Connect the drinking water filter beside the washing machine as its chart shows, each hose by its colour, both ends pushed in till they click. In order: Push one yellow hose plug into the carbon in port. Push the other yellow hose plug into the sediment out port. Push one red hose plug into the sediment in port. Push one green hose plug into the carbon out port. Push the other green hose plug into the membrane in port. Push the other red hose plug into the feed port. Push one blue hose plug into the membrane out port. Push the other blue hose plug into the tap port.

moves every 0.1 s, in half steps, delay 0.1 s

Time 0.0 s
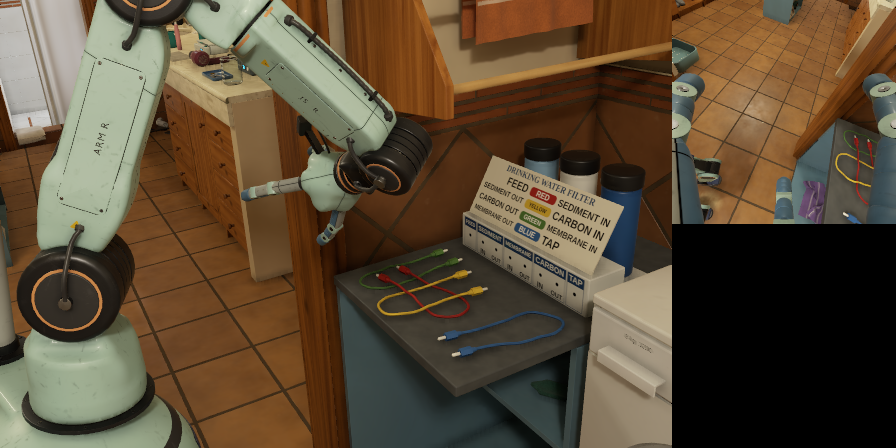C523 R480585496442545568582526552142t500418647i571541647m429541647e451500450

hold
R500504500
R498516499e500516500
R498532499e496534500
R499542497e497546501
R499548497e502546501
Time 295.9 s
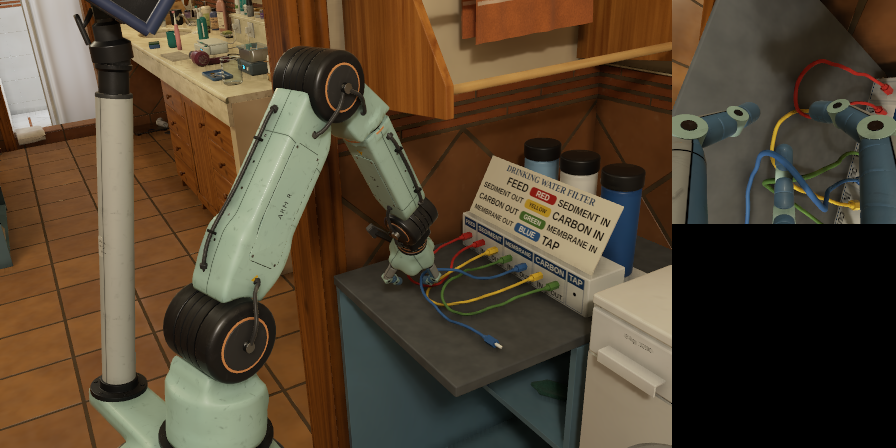C523 R530662569505579562590469532049t500467646i530517647m473515646e492542494

hold
hold
hold
R497504503496500499500
R493508508495500496500
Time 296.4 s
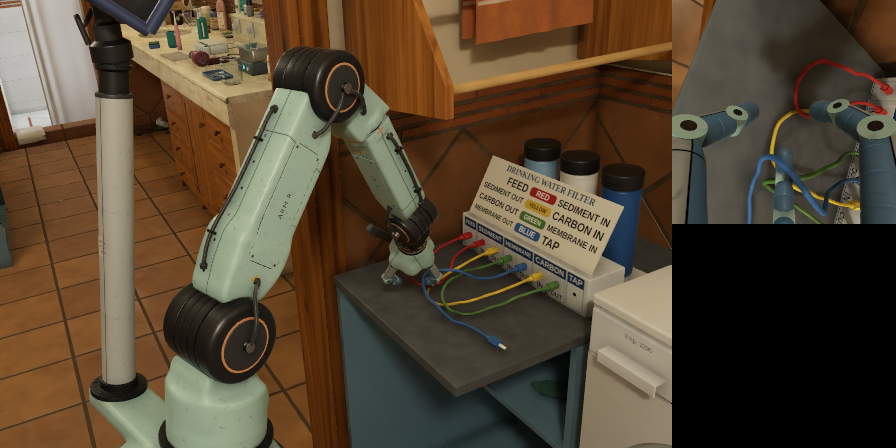C523 R530662569505579561589469532052t500466647i530517647m470517647e492542494

R489510511491500490500
R487512510484502485500
R487512512478504480500
R487510512477506476500
R489510511477506472500
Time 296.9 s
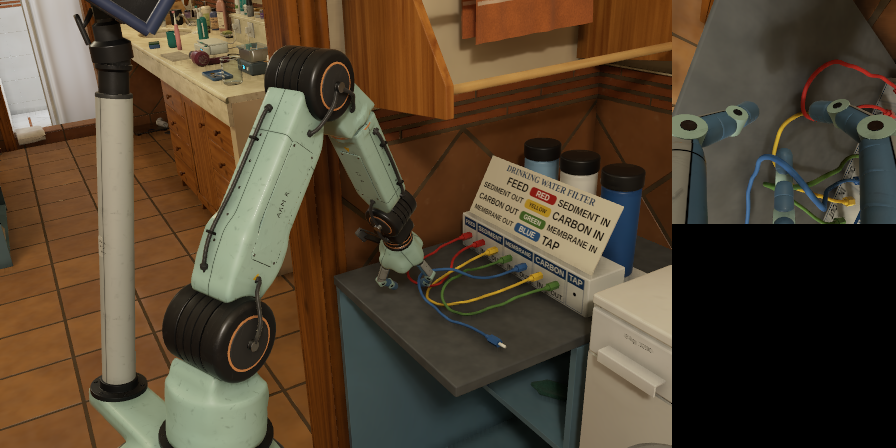C523 R527665571517585550586462535052t500466647i530517647m470517647e489542497

R487510510476506469500
R487510510478506468500
R487510510480508469500
R490510509480508469500
R490512509484506470500
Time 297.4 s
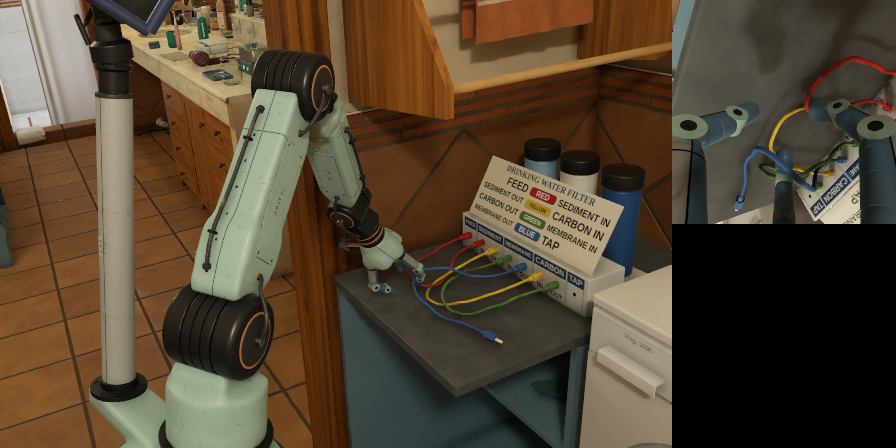C523 R525667573544584530575447540052t500466647i530517647m470517647e482544505

R490510509487504473500
R491508507489504479500
hold
R497502501
hold
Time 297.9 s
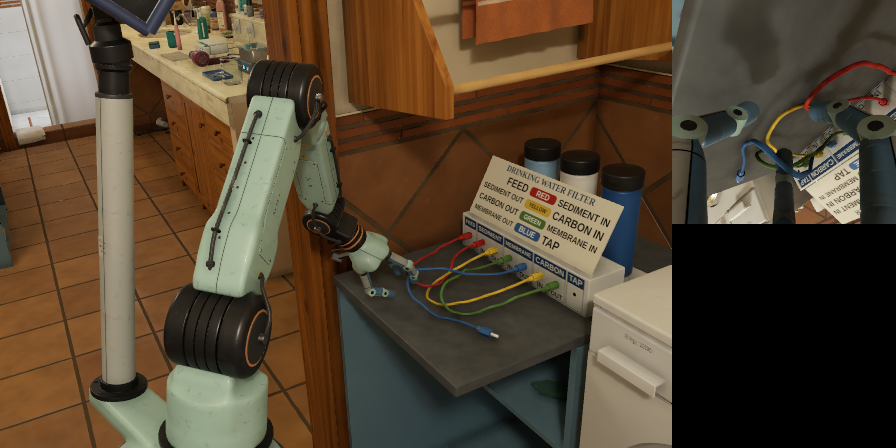C523 R524669575560577521565438543053t500466647i530517647m470518647e478549513

hold
R503496497499504497500
R507490492498508495500
R511484489498510493500
R515476489499512491500
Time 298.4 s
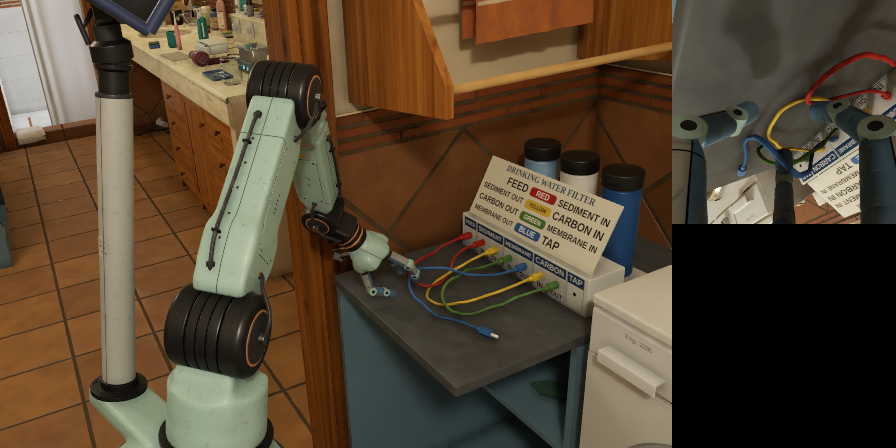C523 R525668574562576518566436541053t500466647i530517647m470518647e478549514

R515466489500514496500
R514456491500516500500
R512442492501518503500
R509438493502518505500
R506460496500512504500
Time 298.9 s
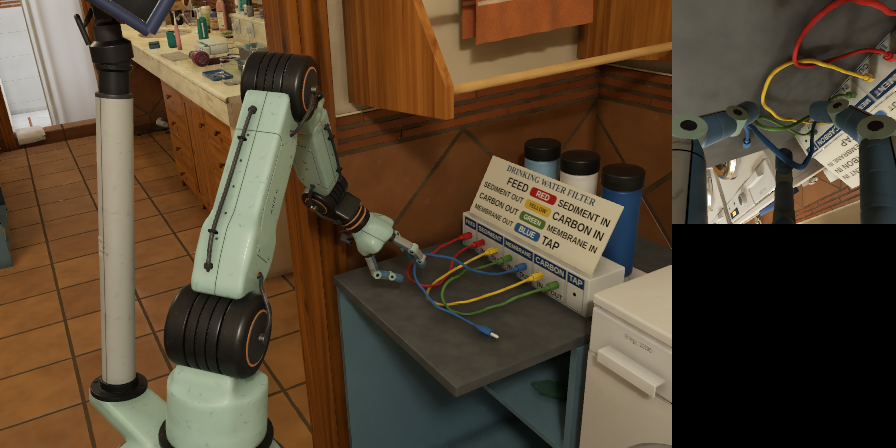C523 R529656571565575509570435531053t500466647i530517647m470518647e477545509

R502486501499506502500
hold
hold
hold
hold
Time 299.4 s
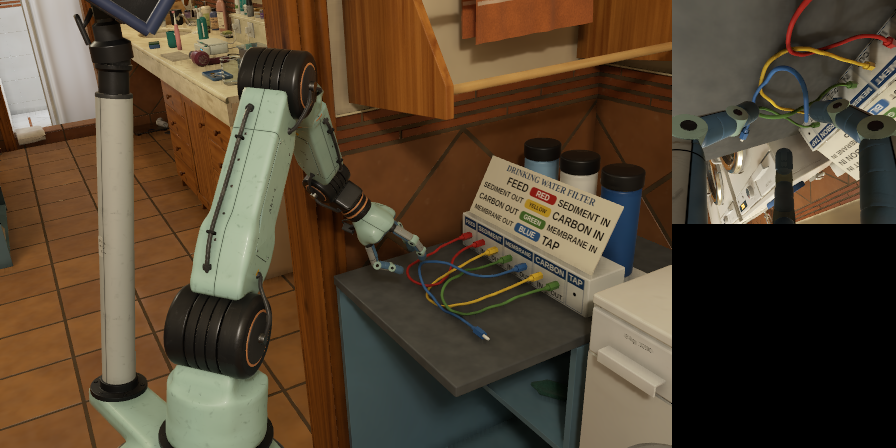C523 R529652570565576506572437528052t500466647i530517647m470517647e477543507

hold
hold
hold
hold
Rt500516501i489494501m509495502
hold
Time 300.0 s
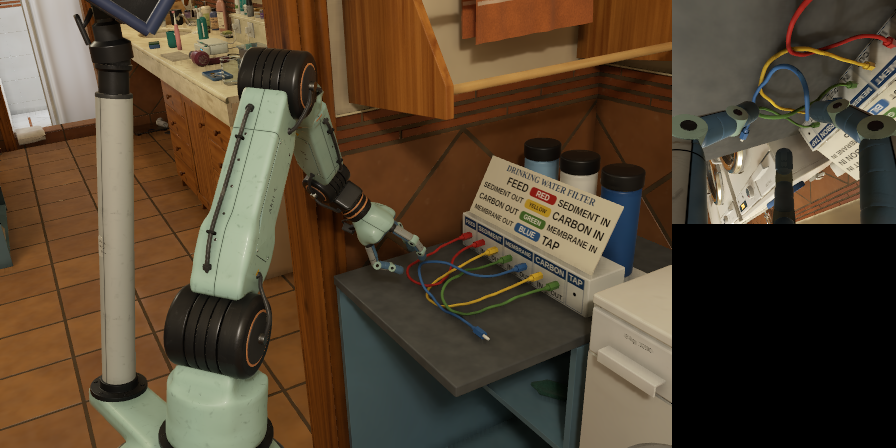C523 R529652570565576506572436528052t500466647i530517647m470517647e477543507

Rt500515499i489494499m510494500
Rm511493498
hold
hold
hold
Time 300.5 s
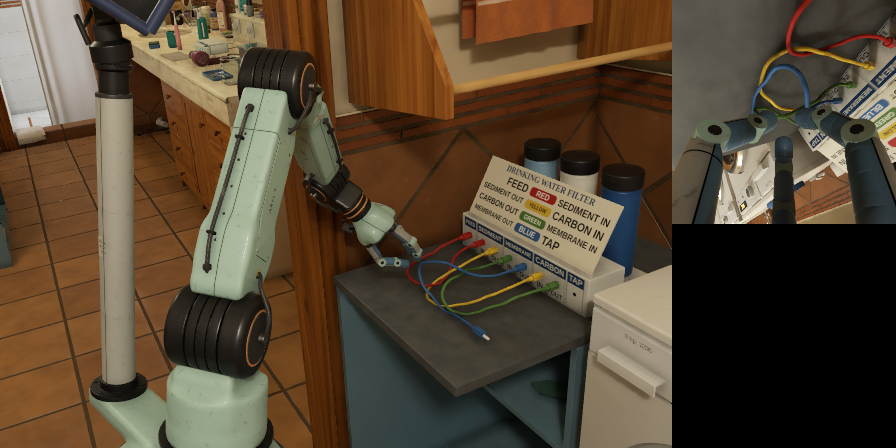C523 R529652570565576506572436528020t500484647i517510646m484509647e477543507

Rm501500500
hold
hold
R510500485506512500500
R520500471513526499500
R527502463519540497500
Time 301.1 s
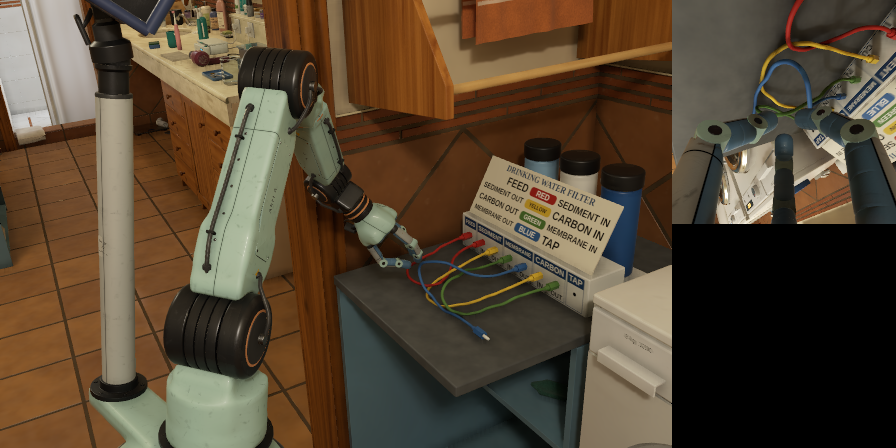C523 R531652568565576505574436520018t500485646i517510646m486508646e477543506

R530506462524550494500
R532508461528560494500
R534510462529564492500
R534512464528564489500
R534512468529566486500
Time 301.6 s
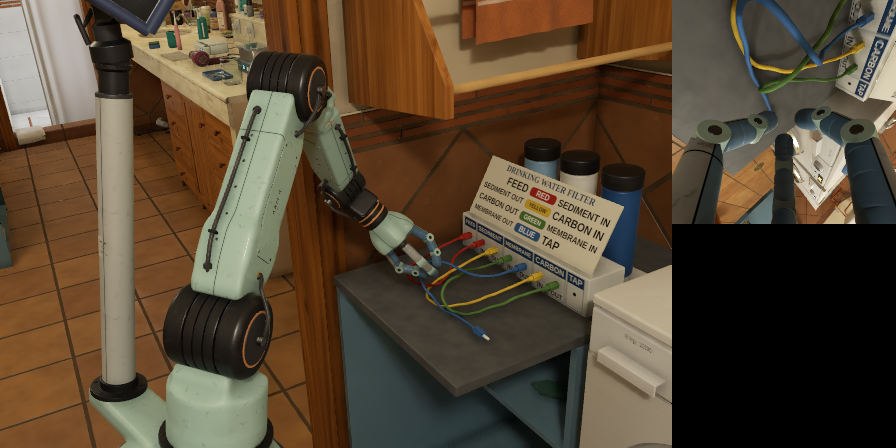C523 R539654557568573488566433466018t500485646i517510646m486508646e480545507

R533516470529566486500
R533516472527564485500
R533518472524564482500
R531520476523564479500
R532524478524566477500
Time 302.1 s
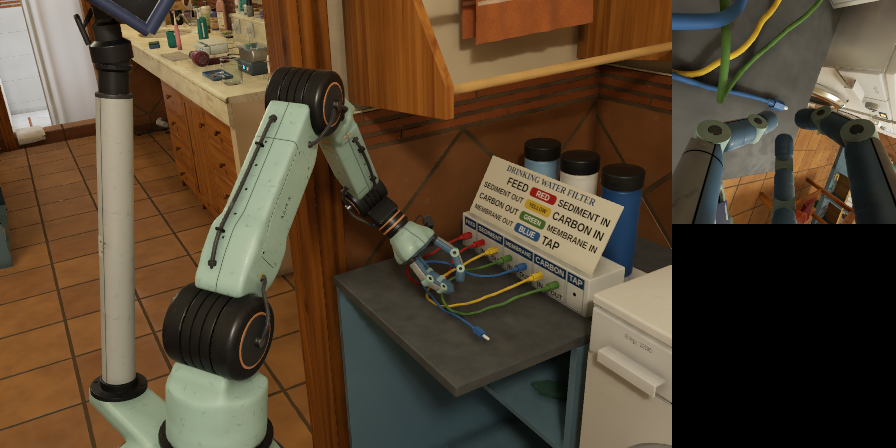C523 R548658548564569466520442421018t500485646i517510646m486508646e486552513

R532528478522564476500
R529532481517558479500
R525532486514550482500
R519532490510536485500
R513530494506522490500
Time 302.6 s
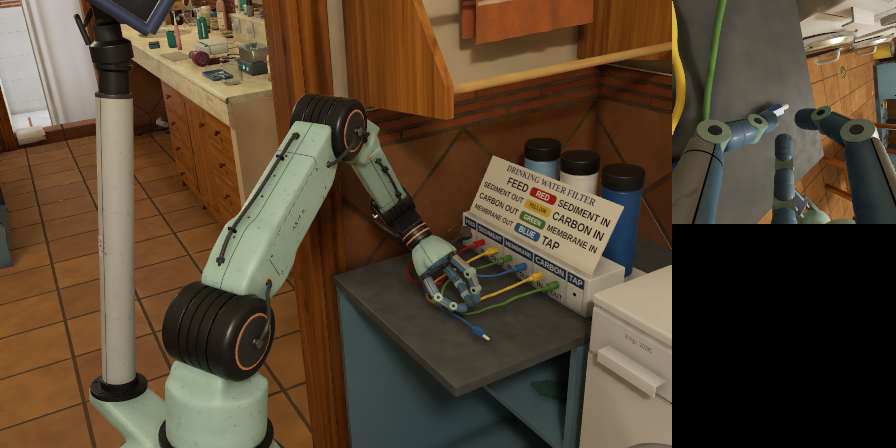C523 R556666543553565445464459416018t500485646i517510646m486508646e494565520

R505518498504510495500
hold
hold
R503506499
R503516497
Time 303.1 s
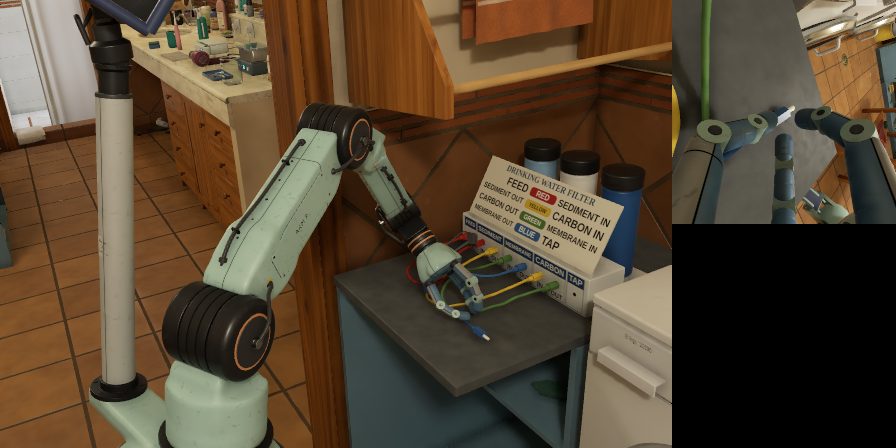C523 R557670542551564443457462418018t500485646i517510646m486508646e496570522

R505524493
R504526491498502499500
R504526491
R502520494
R501512496
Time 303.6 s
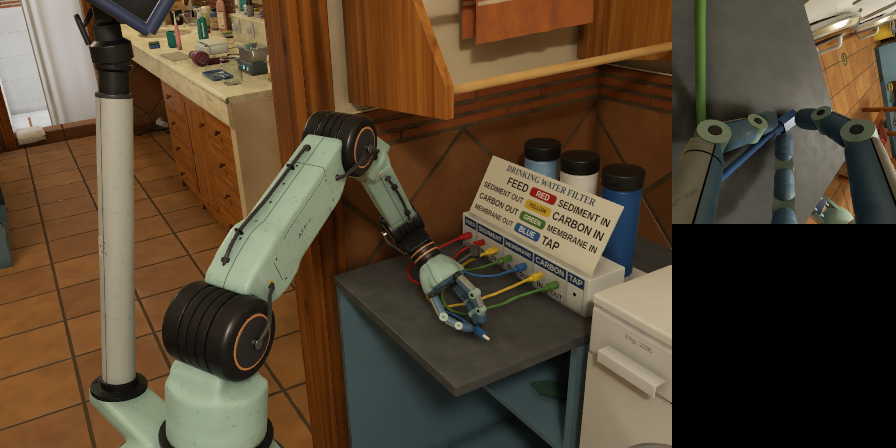C523 R558676540551564442456462419018t500485646i517510646m486508646e498574524

R501508498
hold
Rt500498501
Rt500497502m500499500
Rt500496503m499498501
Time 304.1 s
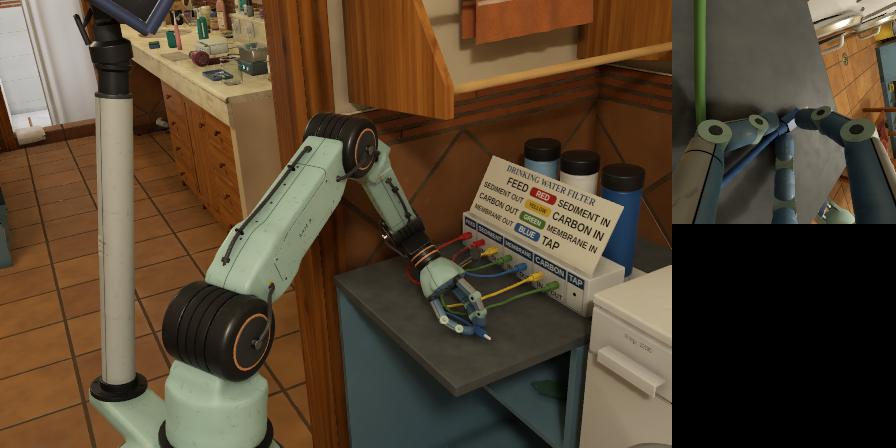C523 R558677540551564442456462419017t500486646i517510646m487508646e498574524

Rt500494503
R499504497503500497500t500493503
R499504497507500494500t500492502
R501504498506500496500t500492502m498500500
Rt500492501m498501499
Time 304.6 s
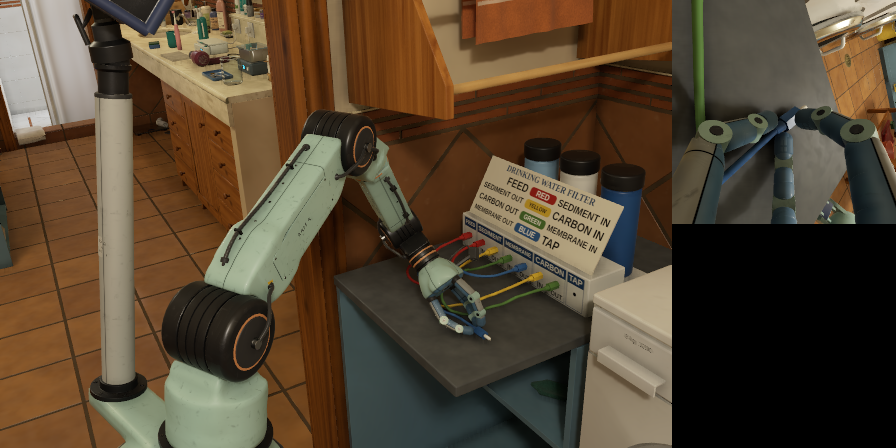C523 R558677540553564444455466417017t500484647i517510646m488507647e497573523

Rt500493501m496502499
Rt500495501m496502500
Rt500505502m505497501
Rt500510502m508495500
R500504500m508494500
Rm508494499
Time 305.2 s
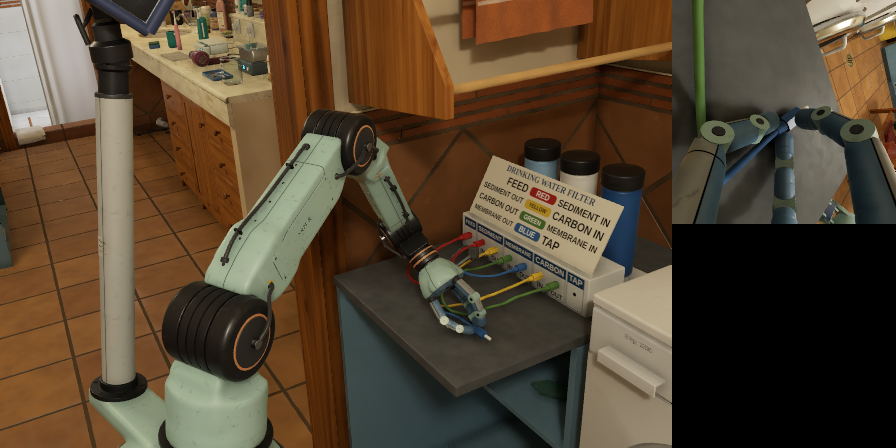C523 R558677540553564445455467417013t500488647i517510646m490507647e497573523

Rm506492499
Rm508489497
Rm510486494
Rm511484491
Rm508485492
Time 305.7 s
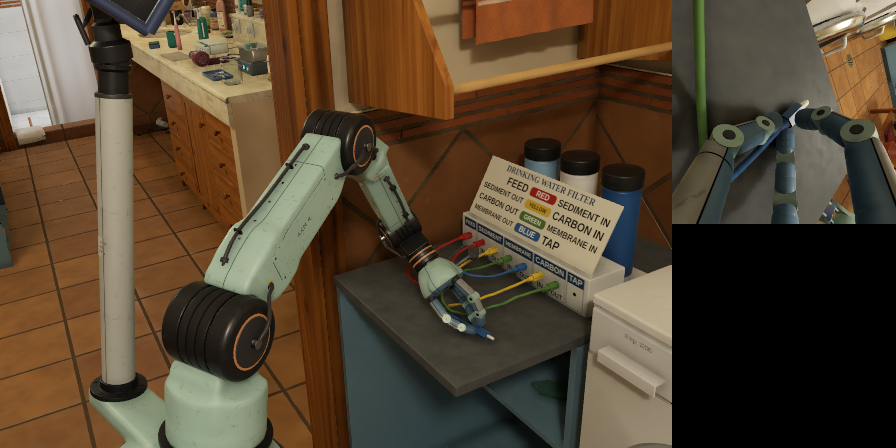C523 R558677540553564445455467417011t500489649i517510646m492506650e497573523

Rm505485493
hold
hold
hold
hold
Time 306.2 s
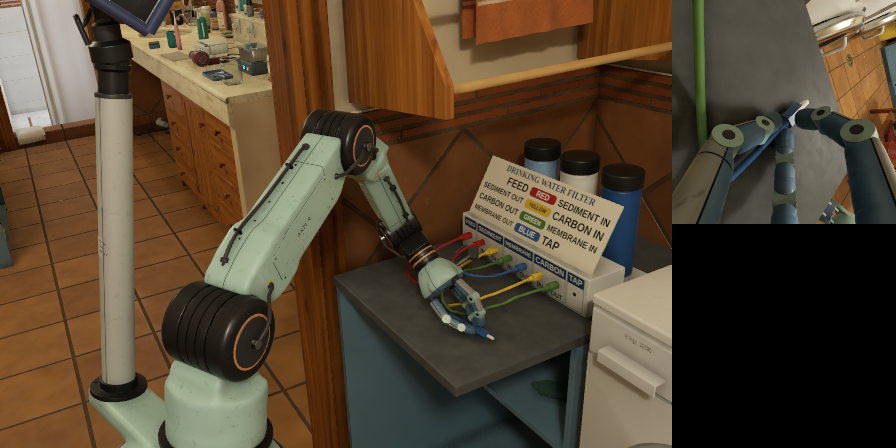C523 R558677540553564445455467417011t500489649i517510646m491506649e497573523

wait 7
R501500498
R501496498
R503492499
R502488501m504500496
Rm504502496
Rm505503496
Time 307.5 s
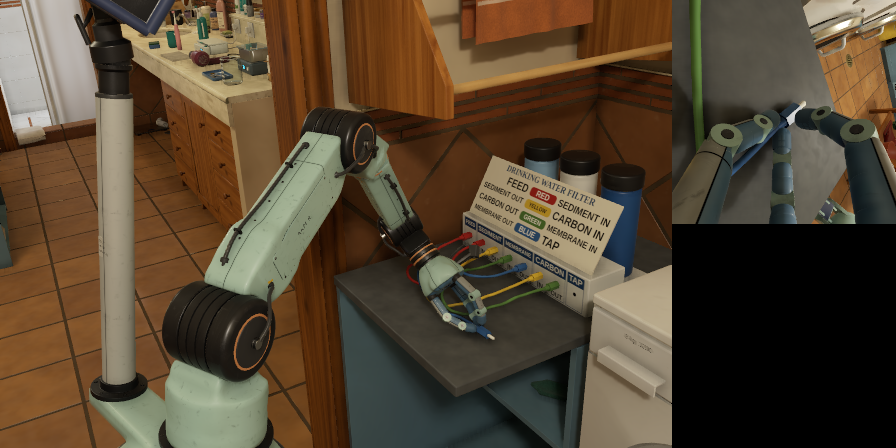C523 R558675540553564445455466417013t500487650i517510646m490504648e497572523

Rt500506499m508499495
Rt500506499m510494494
Rt500507499m510489494
hold
Rm499494501
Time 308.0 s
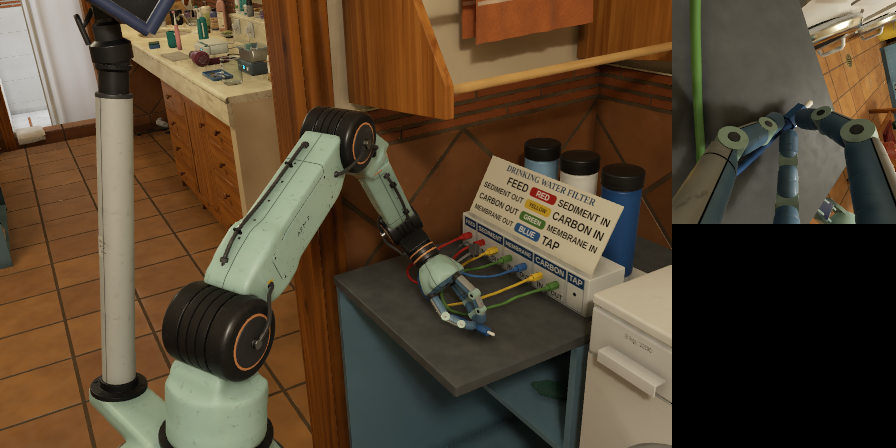C523 R558675540553564445455466417010t500491650i517510646m494509646e497571523

Rm498490501
Rt500507498m497487501
Rt500507498m500485498
Rt500505499m502496498
Rm503502497
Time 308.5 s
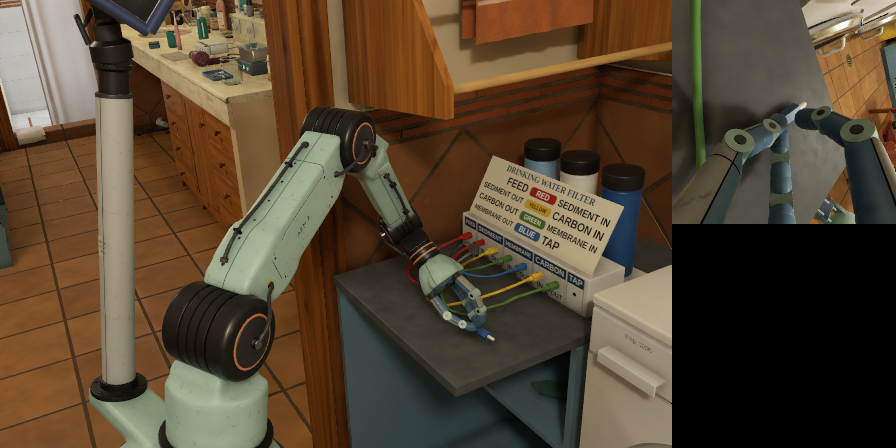C523 R558675540553564445455466417008t500495650i517510646m489500649e497571523

R500500500m504503497
Rm504502498
hold
hold
hold
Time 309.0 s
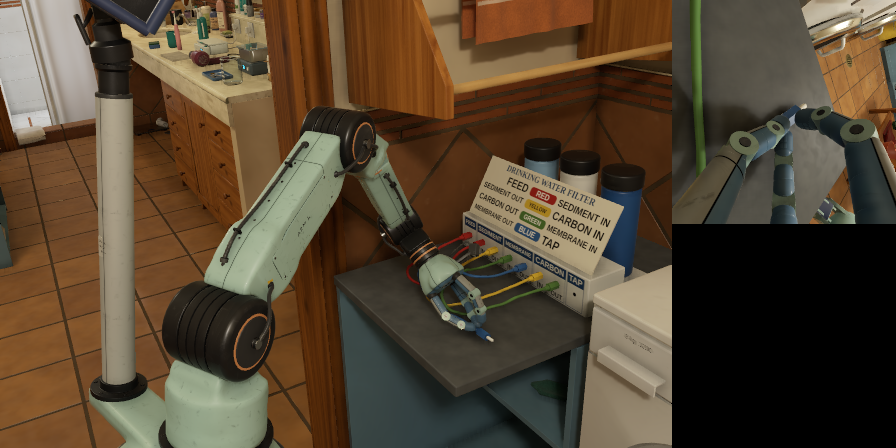C523 R558675540553564445455466417006t500498650i517510646m490506648e497571523

Rt500490500m497502498
hold
Rt500490499m497502499
Rt500493497
hold
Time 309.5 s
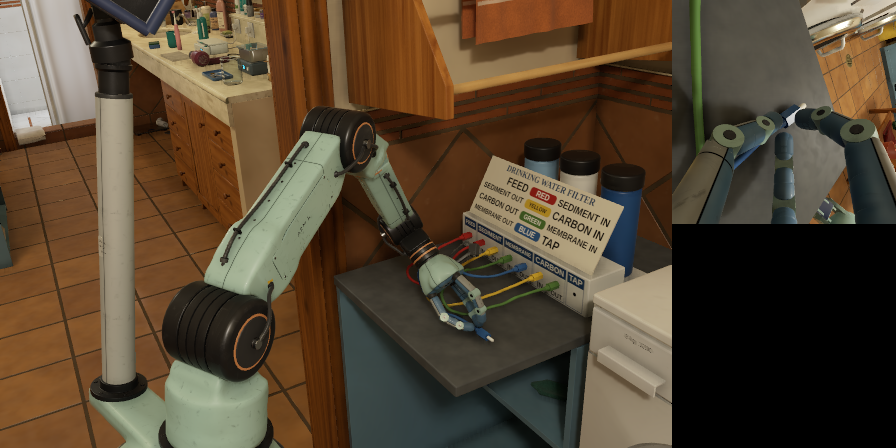C523 R558675540553564445455466417014t500489649i517510646m488507646e497571523

hold
hold
hold
hold
R501500496498510499500t500501500
R505500493496522499500
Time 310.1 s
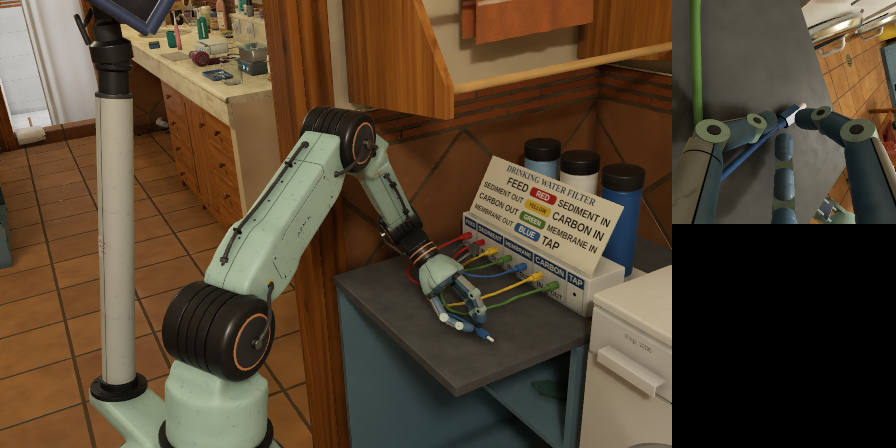C523 R558675540553564444454466418018t500484646i517510646m487508646e497571523

R507504492496526499500
R507506492499522497500
R506508496499512497500
R503510499
R500510500
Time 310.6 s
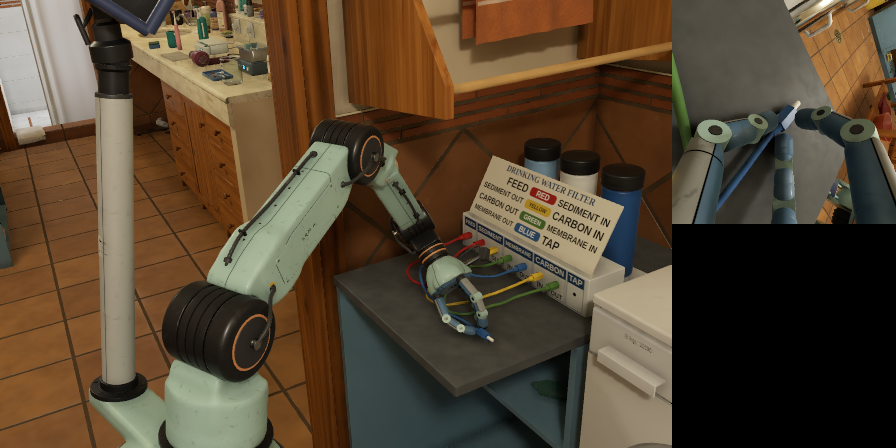C523 R559676538543562435440466427017t500485646i517510646m487508646e500578524

R500508500
hold
Rt500499500m498500501
Rt500498501m497499502
Rt500497501m495499502
Rt500506501m505493500
Rt500510501m506491500
Rm506491500
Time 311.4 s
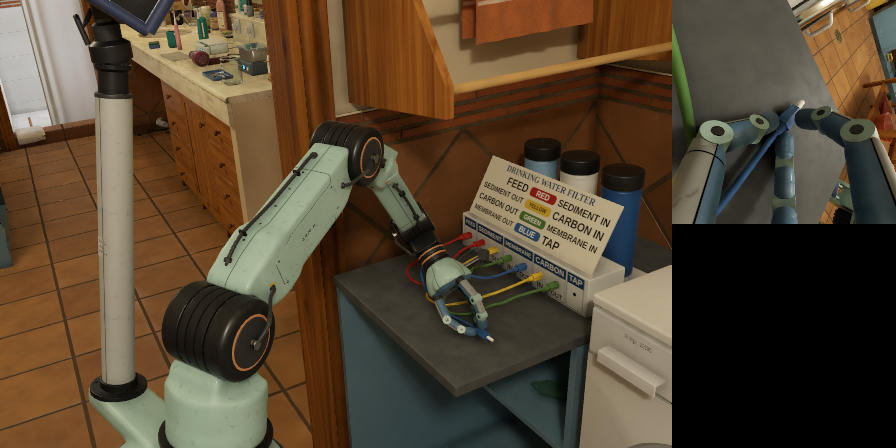C523 R559677538544563435441466427014t500487647i517510646m490506647e500578525

Rm507490498
Rm510487495
R501506496499502502500m511485491
hold
hold
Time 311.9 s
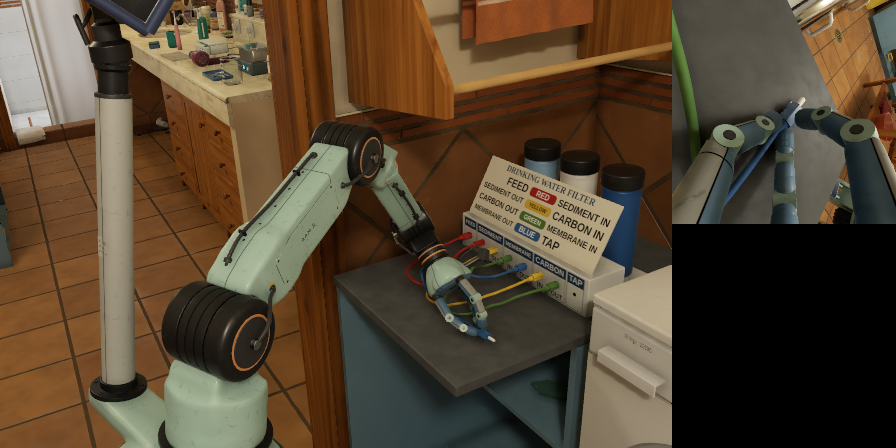C523 R559677538543563435440466427012t500489650i517510646m491506650e500578525

hold
hold
R501504498
R501500498
hold
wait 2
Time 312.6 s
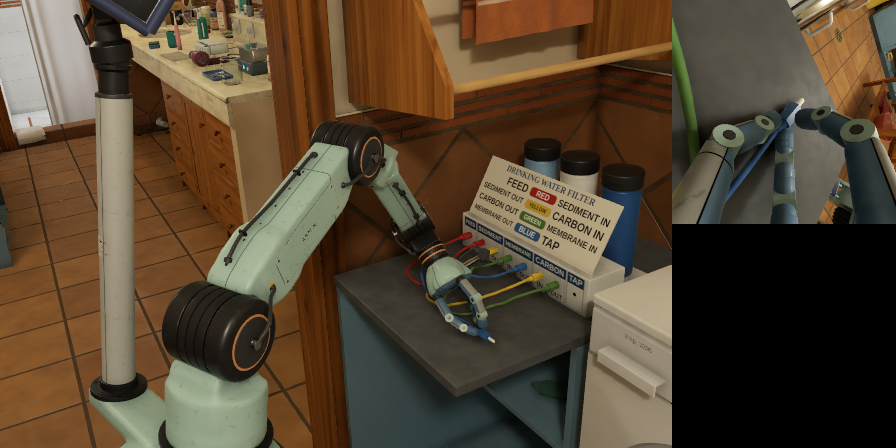C523 R559677538543563435440466427012t500488650i517510646m491505649e500578524

R503498499
R503494499
R500488500
R500488500
hold
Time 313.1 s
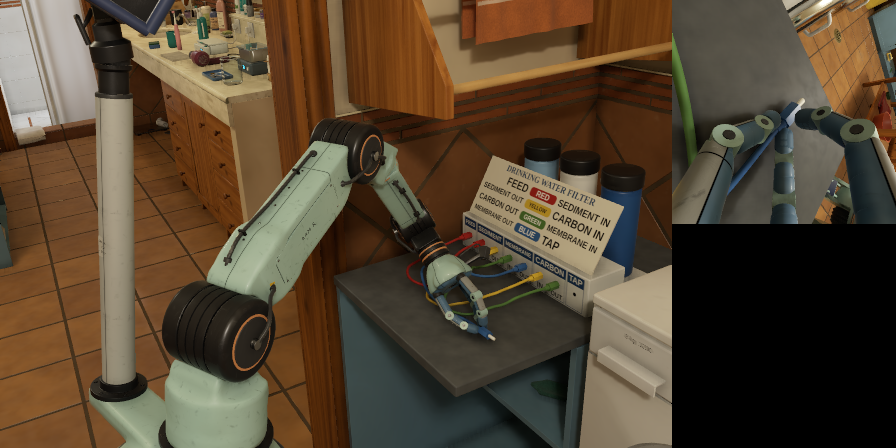C523 R559675538543563435440466427012t500488650i517510646m491505649e500577524

R502498501
hold
R500500500
hold
hold
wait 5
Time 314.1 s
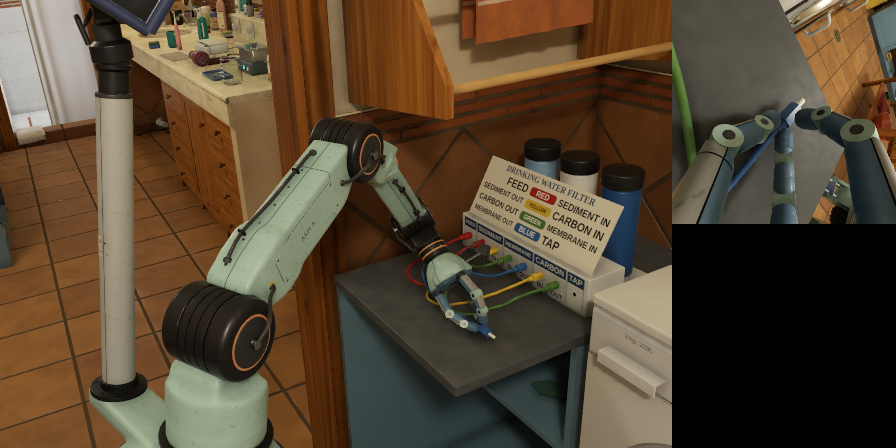C523 R559674538543563435440465427012t500488650i517510646m491505649e500577524

hold
hold
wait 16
R494496498500498500500
R488490493500494500500
R484480492500490500500
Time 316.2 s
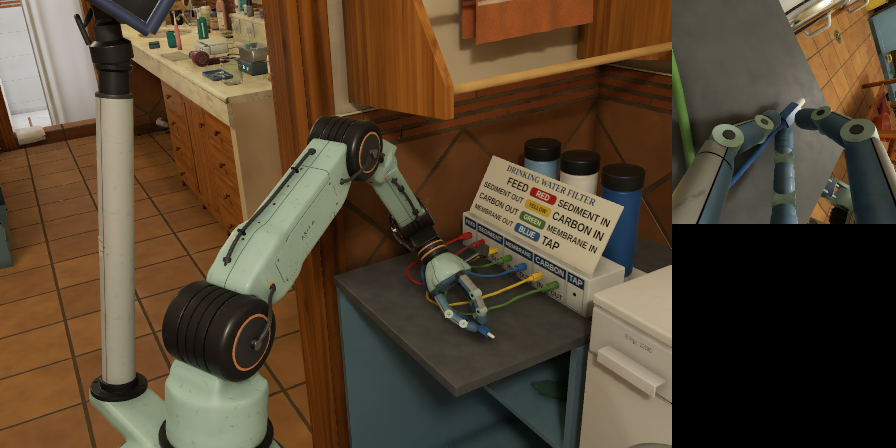C523 R558674538544563436442466426012t500488650i517510646m491505649e500576524

R480472490500484500500
R478462489500476500500
R480454486499468502500
R486444486499458502500
R496440488499448502500
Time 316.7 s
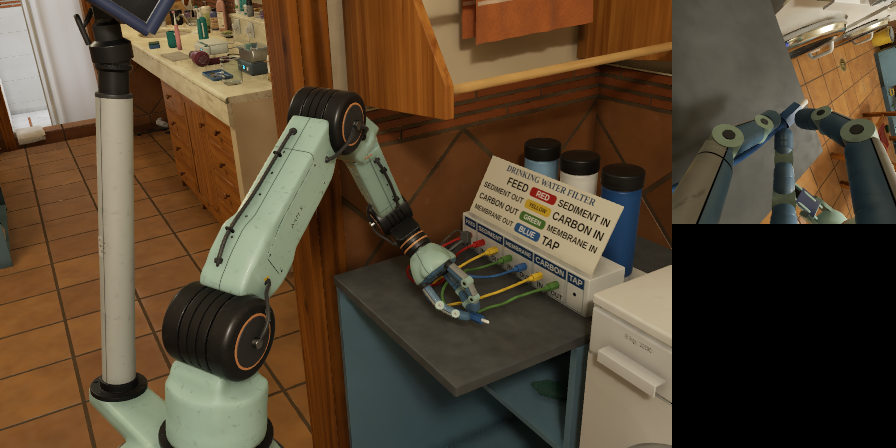C523 R554664535557563448461465415012t500487650i517510646m491505649e493562518

R509446488499442502500
R523456492497438501500
R536470497497438501500
R547482501499438502500
R554494504499440502500
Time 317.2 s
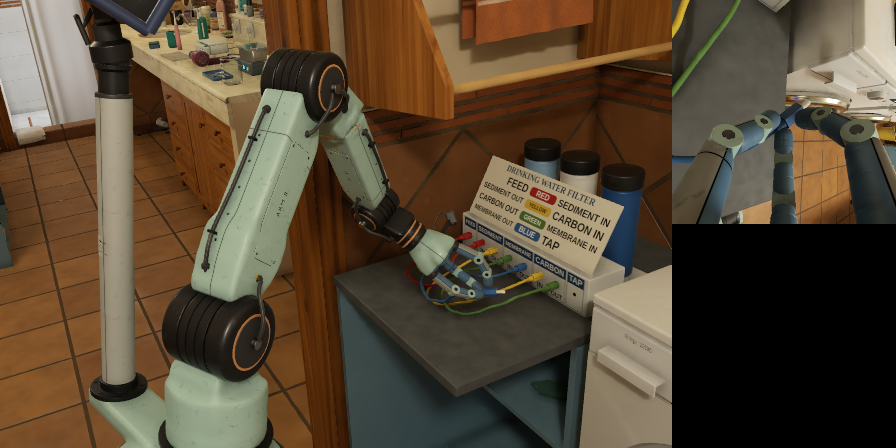C523 R560652534576563485513463408012t500487650i517510646m491504649e487543501

R559504508499444502500
R559512508499450502500
R558518510500456500500
R556522511500462500500
R556526511500466500500
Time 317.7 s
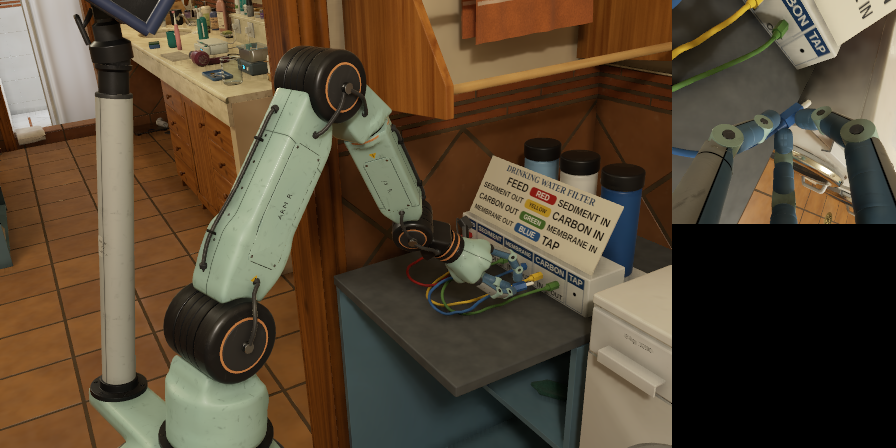C523 R575655538574564521554462425012t500487651i517510646m491504649e493541493

R560530513500468500500
R562534516500472500500
R565538521500480500500
R565542526503488499500
R555534524503496499500
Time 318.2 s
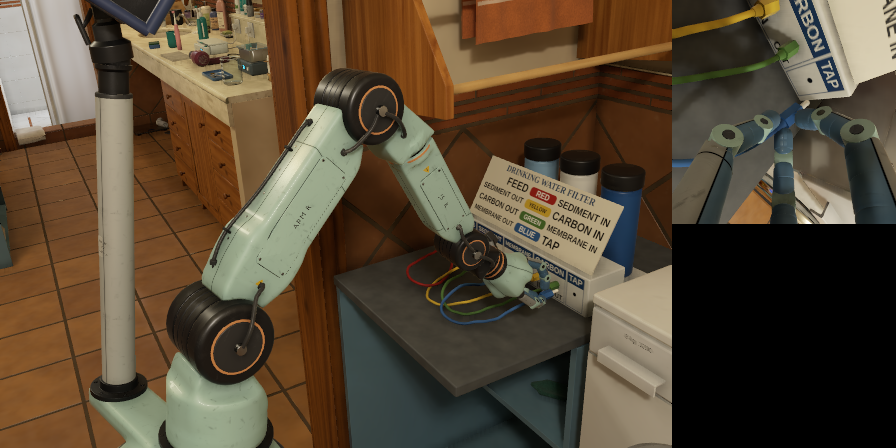C523 R591664543566565537571462441012t500487651i517510646m491504649e506551493

R540522518
R520510510
R507504503
R502500501
hold
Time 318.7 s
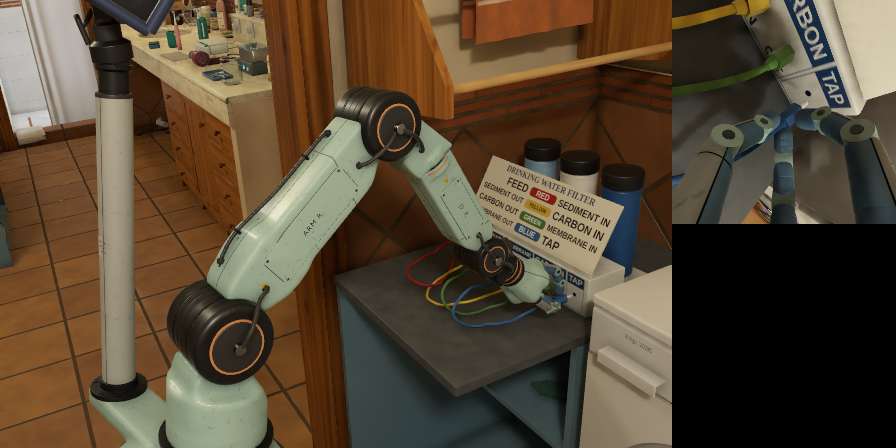C523 R598668546566565538572462442012t500487651i517510646m491504649e512558496

hold
R502500505
R505502509
R507504509
R507502509500498500500
R506502507
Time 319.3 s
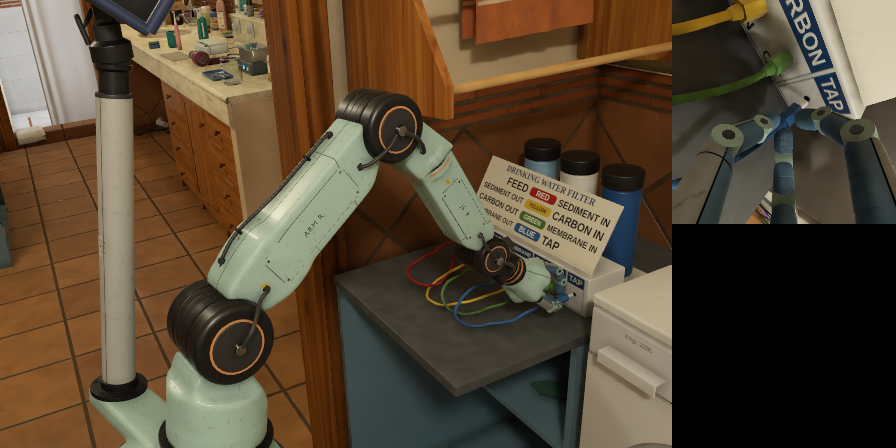C523 R599669548566565539572462442012t500487651i517510646m491504649e513559496

R509500504499498502500
R510496502499496504500
R511496500499492504500
R511496500499494504500
R510496502499496502500
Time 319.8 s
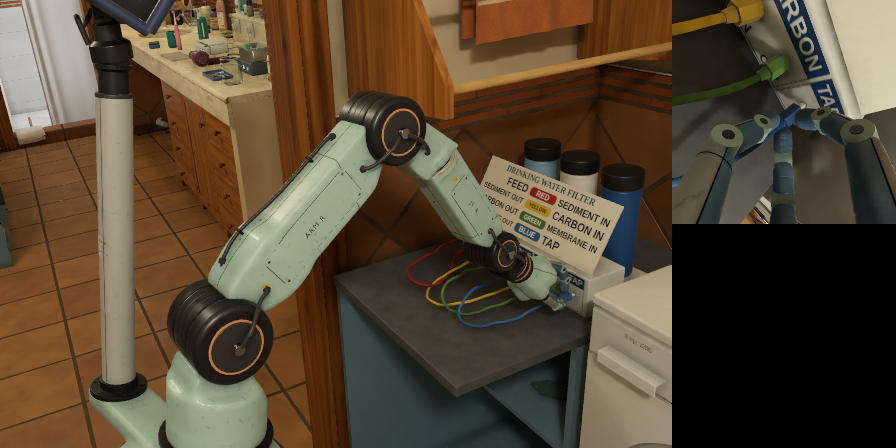C523 R601669548562567541575463445013t500486651i517510646m491504649e514560496

R509498504
R511500504
R511498504500500500500
R510498506
R509500506
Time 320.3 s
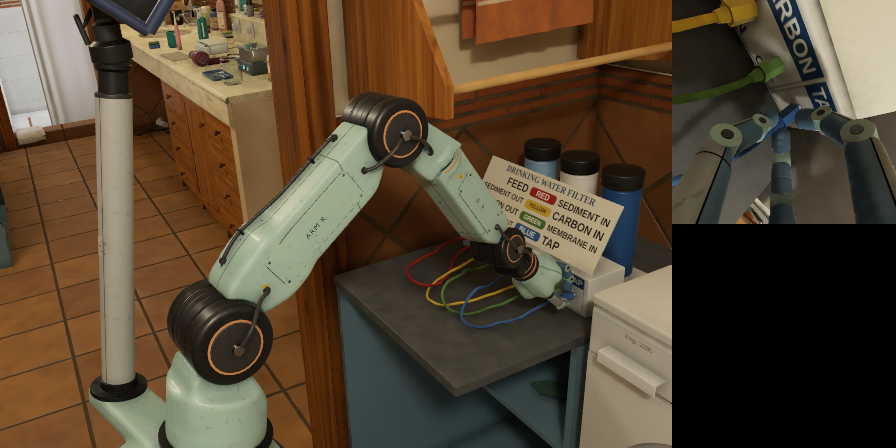C523 R603668549561568541576464446014t500485651i517510646m490502648e515560495

R510500506
hold
hold
R502500501
hold
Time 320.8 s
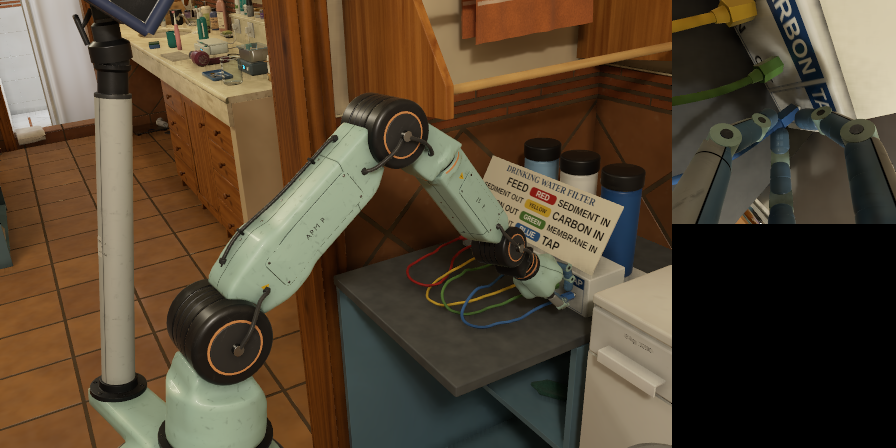C523 R603668549561568541576464446014t500485651i517510646m490501648e515561495

R502500501500500500500
hold
hold
hold
R503500503501500498500t500489498m491505500
Rt500490498m492505500
